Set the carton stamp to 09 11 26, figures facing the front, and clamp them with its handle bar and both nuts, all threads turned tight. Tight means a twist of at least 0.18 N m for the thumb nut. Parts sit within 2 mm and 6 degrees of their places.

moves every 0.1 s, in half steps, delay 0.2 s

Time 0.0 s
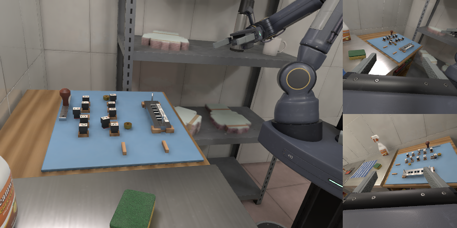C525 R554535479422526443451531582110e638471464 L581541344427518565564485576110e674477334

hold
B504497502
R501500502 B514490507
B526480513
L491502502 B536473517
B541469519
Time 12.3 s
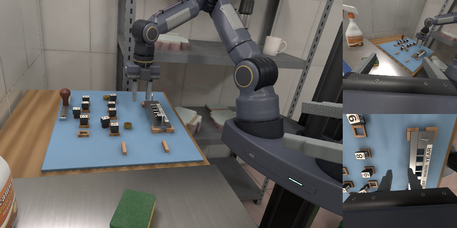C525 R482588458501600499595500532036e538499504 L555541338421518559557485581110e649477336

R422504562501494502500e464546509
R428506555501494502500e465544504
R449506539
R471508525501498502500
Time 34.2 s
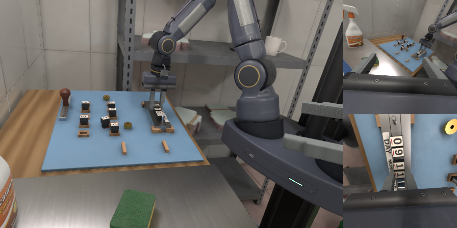C525 R499596458500600500404500473023e547480482 L555541338421518559557485581110e649477336

hold
hold
R503500500500500500513
hold
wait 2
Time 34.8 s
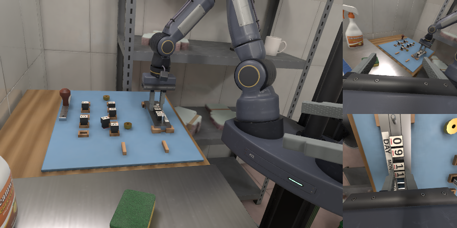C525 R499597459500600500404500473023e546480483 L555541338421518559557485581110e649477336

hold
hold
R501488502
R501472502
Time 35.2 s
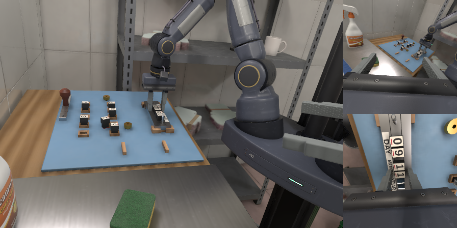C525 R499597459500600500404500473036e546481483 L555541338421518559557485581110e649477336

R492458493500498500500
R477450480500492500500
R455458464500484500500
R435478451500480500500
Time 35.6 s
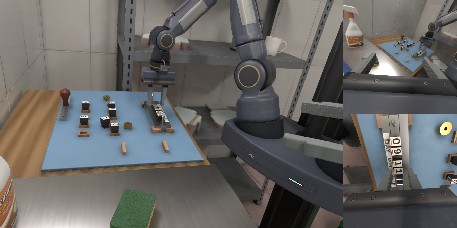C525 R498591457500600500404500472036e549478481 L555541338421518559557485581110e649477336

R426494443500476500506e422550527
R425502441498476501500
R422504441498476501500
R425504441500476500500
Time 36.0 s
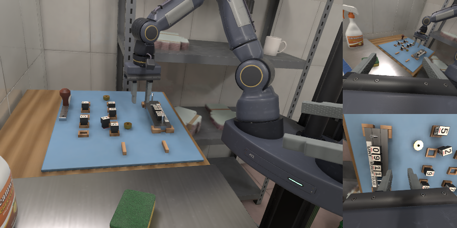C525 R483587446500600500410500457036e540484483 L555541338421518559557485581110e649477336

R429508443501476502500
R434512450501478502500e431556479
R449512459498482501500
R467512473498490501500
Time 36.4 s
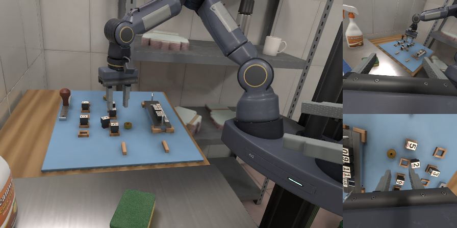C525 R467588434500600501419501442042e522496481 L555541338421518559557485581110e649477336

R486510488501496502500
R498504497
hold
R501498502498500501500
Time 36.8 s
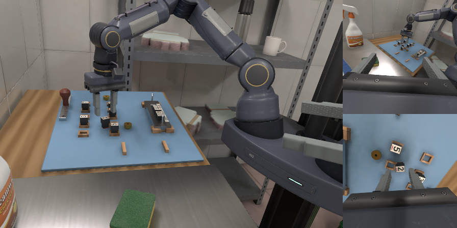C525 R460591428500600501423501436042e514503478 L555541338421518559557485581110e649477336

hold
hold
R502510499
R502524499
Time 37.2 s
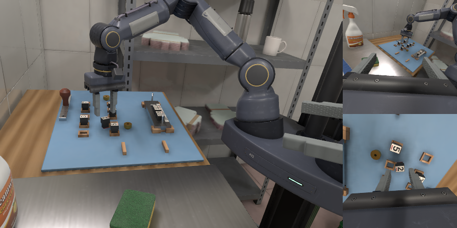C525 R460591429500600500423500436042e514504478 L555541338421518559557485581110e649477336

R503528500
R501524502
R501516502
R503508500
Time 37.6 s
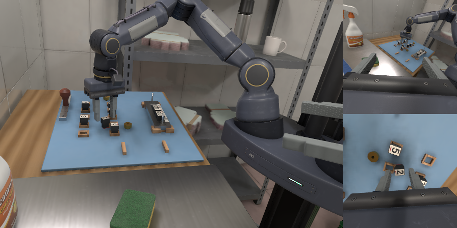C525 R460597429500600500423500436042e512506478 L555541338421518559557485581110e649477336

hold
hold
R502498499500500500478
hold
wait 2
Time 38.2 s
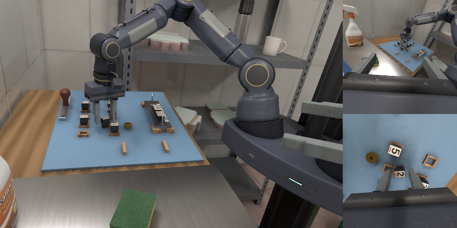C525 R460598428500600500423500436042e512506477 L555541338421518559557485581110e649477336

hold
hold
R501496502
R501482502500500500495
R503468500
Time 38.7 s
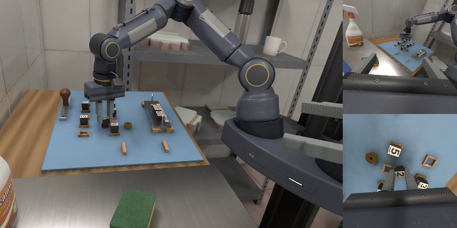C525 R460598428500600500423500436023e512506477 L555541338421518559557485581110e649477336

R503458500e511488504
R504454502
R509462508500502500500
R519474518500506500500
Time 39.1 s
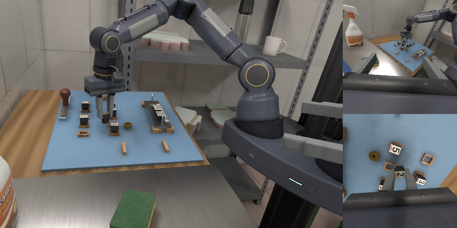C525 R460593428500600500423500436023e513504478 L555541338421518559557485581110e649477336

R539480538500512500500
R557484555500518500500
R566486563500522500500
R567490565500522500500e571452521
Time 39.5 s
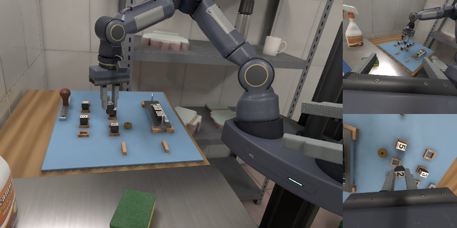C525 R466586434500600500419500441023e523495482 L555541338421518559557485581110e649477336

R568494566500522500500e572456515
R567498565499522498500
R568500564499522498500
R567504565502520499500
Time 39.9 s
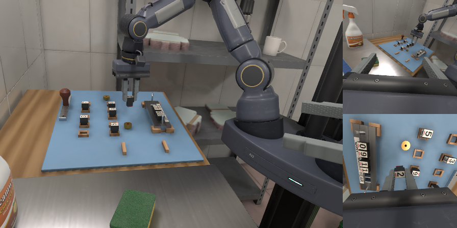C525 R478585447499600500411499454023e535487485 L555541338421518559557485581110e649477336

R563510560502520499500
R554514552500518500500
R537516535500512500500
R520516520500506500500
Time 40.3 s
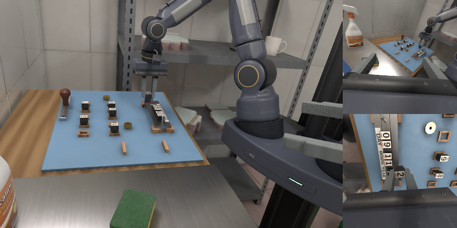C525 R492586460500600500405500468023e550478481 L555541338421518559557485581110e649477336

R509510508
hold
hold
R500498500
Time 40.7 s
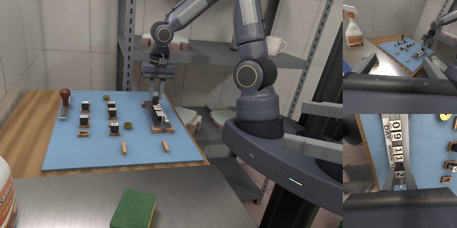C525 R497589465500600500403500474023e553476479 L555541338421518559557485581110e649477336

R500500500
R500508500
R501516502
R501520502500502500500
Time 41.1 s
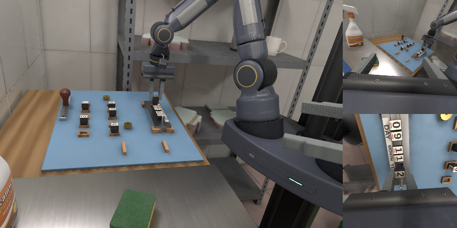C525 R497590465500600500404500474023e552477479 L555541338421518559557485581110e649477336

R501518502
R501516502
R503518500
R503524500
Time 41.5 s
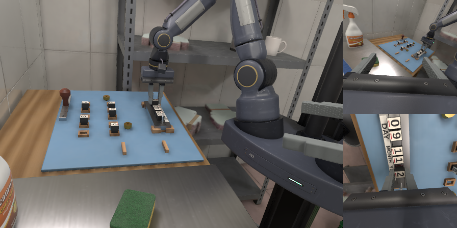C525 R497593465500600500403500475023e549479482 L555541338421518559557485581110e649477336

R500514500
hold
hold
hold
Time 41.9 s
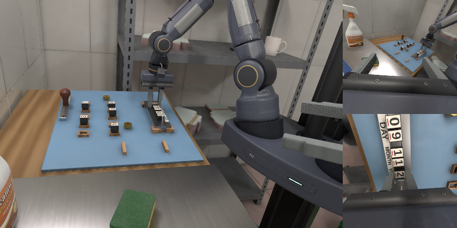C525 R497597465500600500403500475023e547480484 L555541338421518559557485581110e649477336

R501500502500500500513
hold
hold
hold
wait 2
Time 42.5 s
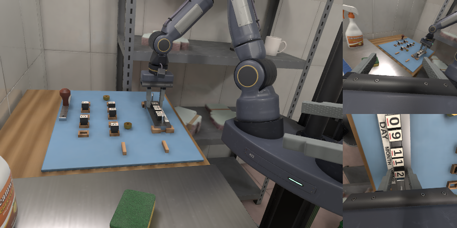C525 R497597465500600500403500475036e547481484 L555541338421518559557485581110e649477336

R503488500
R503472500
R490460493
R467450480
R445458467500500500506e478516514
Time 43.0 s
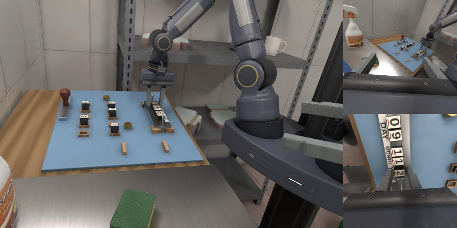C525 R497595465500600500403500475036e548479482 L555541338421518559557485581110e649477336

R426478456
R416496453
R417506450500498500500
R422510454
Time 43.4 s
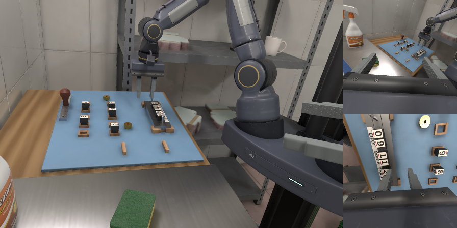C525 R486587459500600500403500475037e544482484 L555541338421518559557485581110e649477336

R426514456
R443514465e442546494
R465514477
R483508491
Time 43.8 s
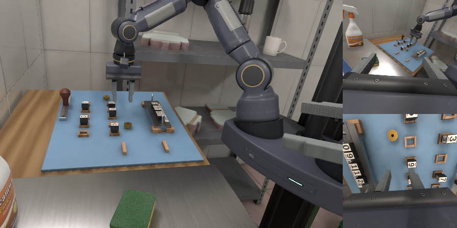C525 R468589448501600500403501474042e527494485 L555541338421518559557485581110e649477336

R495502496
hold
hold
hold
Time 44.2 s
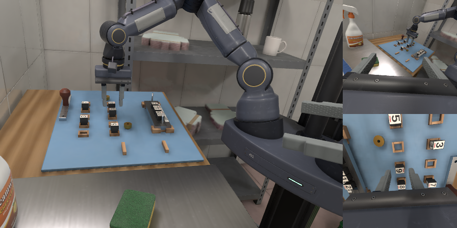C525 R463591445500600500403500474042e521498484 L555541338421518559557485581110e649477336

R501512502
R500524500
R502528499
R503524500
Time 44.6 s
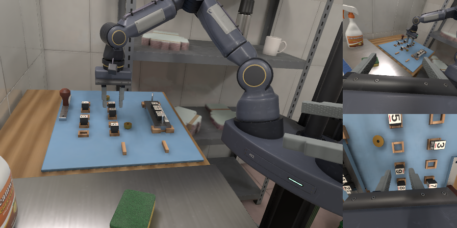C525 R463593445500600500403500474042e521499484 L555541338421518559557485581110e649477336

R503516500
R503506500498500501478
R503502500
hold
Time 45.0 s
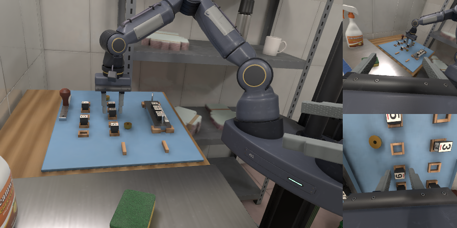C525 R462598445500600500403500474042e519501484 L555541338421518559557485581110e649477336

hold
hold
hold
R501496502
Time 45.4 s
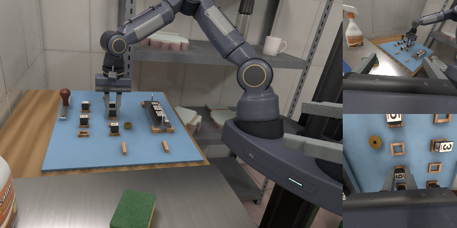C525 R463598445500600500404500474023e519501484 L555541338421518559557485581110e649477336

R501482502500500500495
R503468500
R503458500
R503456500500498500500
R507464502500486500500e514488505
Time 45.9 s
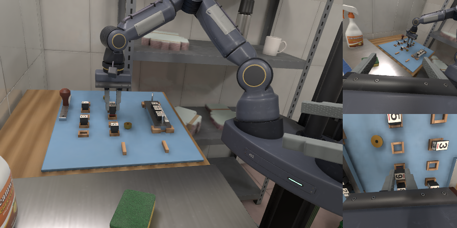C525 R463594445500600500403500474023e520499484 L555541338421518559557485581110e649477336

R513472508500470500500e516492511
R523480517500442500500e523488517
R534480525500416500500e533486523
R539484528500406500500e534486525
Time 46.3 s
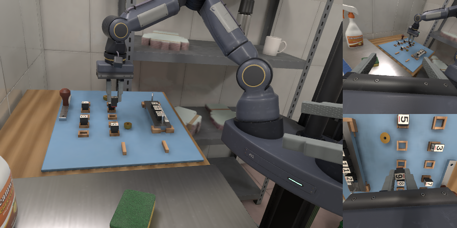C525 R464587446500600500410500457023e524496485 L555541338421518559557485581110e649477336

R539486528500400500500e537486525
R539488528500398500500e535486523
R539490528500400500500e536488521
R539490528500400500500e537488519
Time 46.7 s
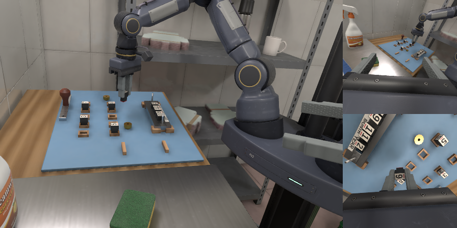C525 R472583452500600500460499408023e532493490 L555541338421518559557485581110e649477336

R539492528500400500500e537490519
R539494528501398502500e537492519
R539496528500398500500e536494521
R539498528502400499500e534498522
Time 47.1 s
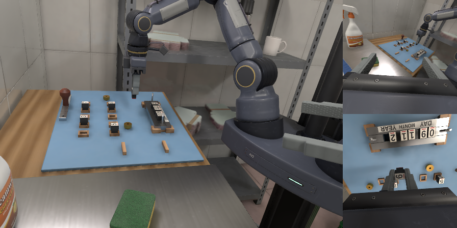C525 R480582458500600500534500406023e540490494 L555541338421518559557485581110e649477336

R539500528500400500500e535502526
R539504528500400500500e535510533
R536510528500402500500e530520540
R535518526500406500500e527528545
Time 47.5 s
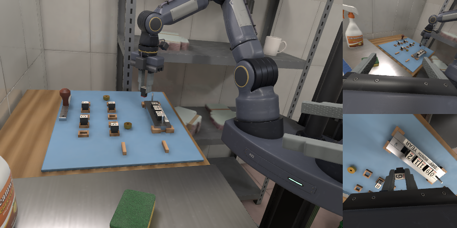C525 R488582464500600500589500455023e548489499 L555541338421518559557485581110e649477336

R533524523500418500500e521532544
R522526516501444502500e510528533
R512526509501470502500
R505514504500490500500
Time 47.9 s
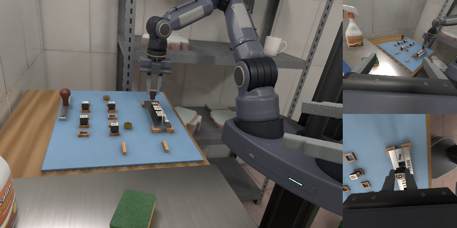C525 R495587470500600500598500522023e555496510 L555541338421518559557485581110e649477336

R503504500
hold
R502498499500500500500
hold
R503506500
R503514500
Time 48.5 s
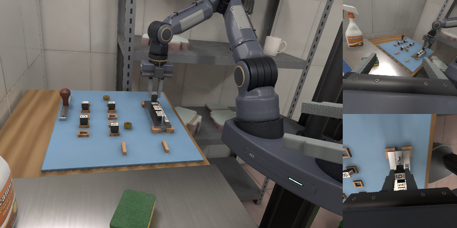C525 R496589470500600500597500526023e554498511 L555541338421518559557485581110e649477336

R503518500
R500518500
R500518500
R503518500
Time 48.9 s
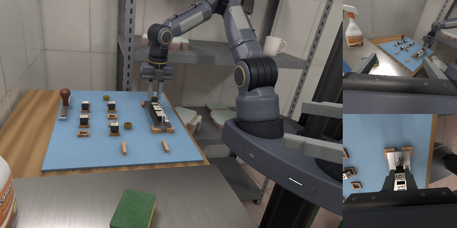C525 R496592470500600500597500526023e553499512 L555541338421518559557485581110e649477336

R503514500
R503510500
hold
hold
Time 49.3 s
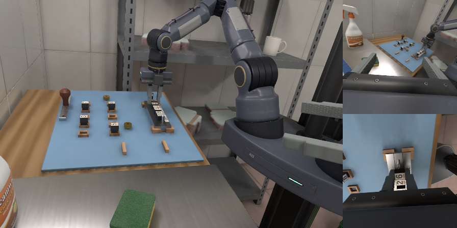C525 R496596470500600500597500526023e551500512 L555541338421518559557485581110e649477336

hold
R500498500500500500513
hold
hold
R503500500
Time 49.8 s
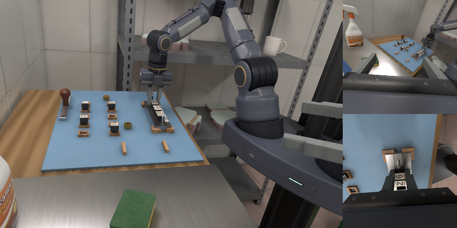C525 R496597470500600500597500526023e550501512 L555541338421518559557485581110e649477336

hold
hold
R503488500
R502472499
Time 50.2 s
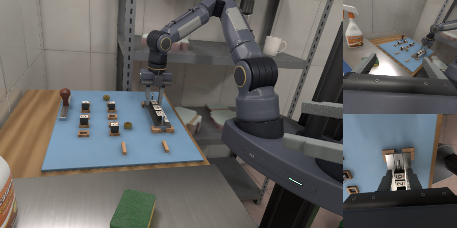C525 R496597470500600500597500526036e550501513 L555541338421518559557485581110e649477336

R485456497500510503500
R454448492500530507500
R428454487498550511500e475486474
R409470483495562514500e457498477
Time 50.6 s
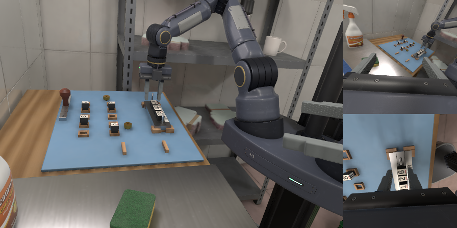C525 R493590470498600500598502520036e552498511 L555541338421518559557485581110e649477336

R398480482493570518522e446506476
R397484480492570516500e445512477
R398488482489568516500e443520478
R398490482488568517500e443522478
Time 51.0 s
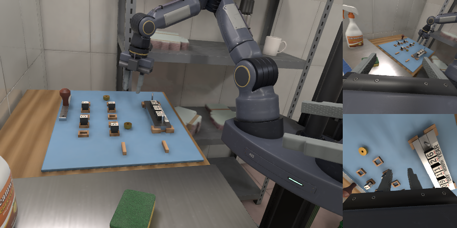C525 R472584466487599500595512472036e543497505 L555541338421518559557485581110e649477336

R398492482486570518500e442526476
R398492482483568518500e443530475
R398494482481568517500e444532472
R398496482481568517500e443534468
